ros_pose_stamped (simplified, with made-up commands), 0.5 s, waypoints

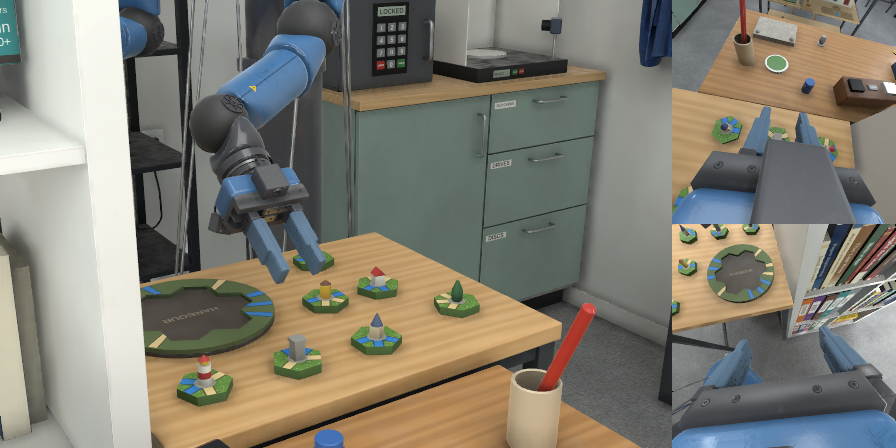R 482 -94 195, 47 42 -78, 76 -64 12, 94. L 656 384 132, 45 68 -58, 83 -55 0, 38. Base. Camera 1490 763 498, -88 -35 -33, -37 93 1
right_pose: {position: {x: 0.4821, y: -0.0940, z: 0.1951}, orientation: {x: -0.845, y: -0.418, z: -0.322, w: 0.087}}
right_gripper: {position: 0.0940}
left_pose: {position: {x: 0.6562, y: 0.3839, z: 0.1320}, orientation: {x: -0.784, y: -0.421, z: -0.403, w: 0.216}}
left_gripper: {position: 0.0379}
base: {forward: 0.0000, left: 0.0000, turn_left: 0.000}

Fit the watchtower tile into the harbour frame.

right_pose: {position: {x: 0.4819, y: -0.0937, z: 0.1840}, orientation: {x: -0.845, y: -0.418, z: -0.322, w: 0.087}}
left_pose: {position: {x: 0.6560, y: 0.3836, z: 0.1201}, orientation: {x: -0.783, y: -0.422, z: -0.402, w: 0.216}}
base: {forward: 0.0002, left: -0.0001, turn_left: 0.000}
